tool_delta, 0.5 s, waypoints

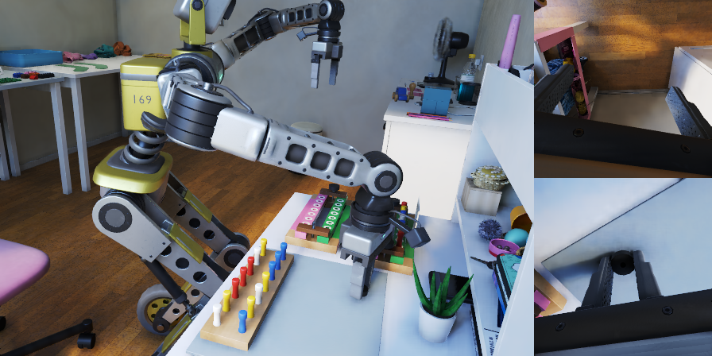R 186 427 629, 0 100 0, -56 0 -83, 25. L 186 176 1342, 0 100 0, 56 0 83, 110. Base. Camera 448, 2 35 94, 100 -5 0

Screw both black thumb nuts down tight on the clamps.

R497498467500500499475 L483477505500500513500 B500500500
